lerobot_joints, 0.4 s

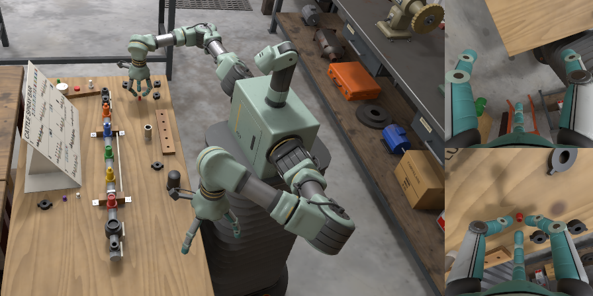R joints 118 99 -124 99 -127 102 -50, 297 -607 925, 0 0 -100, -95 -32 0, 25, tips 0 -20 146, 18 10 146, -18 10 146. L joints 143 58 -115 110 -103 125 -85, 381 325 1215, 0 0 -100, 0 -100 0, 142, tips 0 82 147, 71 -41 147, -71 -41 147. Torso joints 398. Base. Camera 709 892 2154, -36 -61 -70, -91 39 13
{"right_j1.pos": 118.2, "right_j2.pos": 99.2, "right_j3.pos": -123.9, "right_j4.pos": 98.7, "right_j5.pos": -127.1, "right_j6.pos": 102.3, "right_j7.pos": -49.8, "right_grip.pos": 17, "right_thumb_x.pos": 0.0, "right_thumb_y.pos": -20.4, "right_thumb_z.pos": 146.5, "right_index_x.pos": 17.6, "right_index_y.pos": 10.2, "right_index_z.pos": 146.3, "right_middle_x.pos": -17.6, "right_middle_y.pos": 10.4, "right_middle_z.pos": 146.1, "left_j1.pos": 142.6, "left_j2.pos": 58.4, "left_j3.pos": -115.3, "left_j4.pos": 110.4, "left_j5.pos": -102.7, "left_j6.pos": 125.5, "left_j7.pos": -85.1, "left_grip.pos": 100, "left_thumb_x.pos": 0.0, "left_thumb_y.pos": 82.0, "left_thumb_z.pos": 146.6, "left_index_x.pos": 71.1, "left_index_y.pos": -41.0, "left_index_z.pos": 146.5, "left_middle_x.pos": -71.1, "left_middle_y.pos": -41.0, "left_middle_z.pos": 146.5, "t1.pos": 398.2, "forward.pos": 0.0, "left.pos": 0.0, "turn_left.pos": 0.0}

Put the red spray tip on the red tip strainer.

{"right_j1.pos": 118.1, "right_j2.pos": 99.1, "right_j3.pos": -125.0, "right_j4.pos": 98.5, "right_j5.pos": -126.4, "right_j6.pos": 100.6, "right_j7.pos": -48.9, "right_grip.pos": 17, "right_thumb_x.pos": 0.0, "right_thumb_y.pos": -20.5, "right_thumb_z.pos": 146.5, "right_index_x.pos": 17.6, "right_index_y.pos": 10.3, "right_index_z.pos": 146.3, "right_middle_x.pos": -17.0, "right_middle_y.pos": 10.2, "right_middle_z.pos": 146.2, "left_j1.pos": 142.6, "left_j2.pos": 58.4, "left_j3.pos": -115.2, "left_j4.pos": 110.4, "left_j5.pos": -102.7, "left_j6.pos": 125.5, "left_j7.pos": -85.1, "left_grip.pos": 100, "left_thumb_x.pos": 0.0, "left_thumb_y.pos": 82.0, "left_thumb_z.pos": 146.6, "left_index_x.pos": 71.1, "left_index_y.pos": -41.0, "left_index_z.pos": 146.5, "left_middle_x.pos": -71.1, "left_middle_y.pos": -41.0, "left_middle_z.pos": 146.5, "t1.pos": 398.2, "forward.pos": -0.1, "left.pos": 0.0, "turn_left.pos": 0.0}
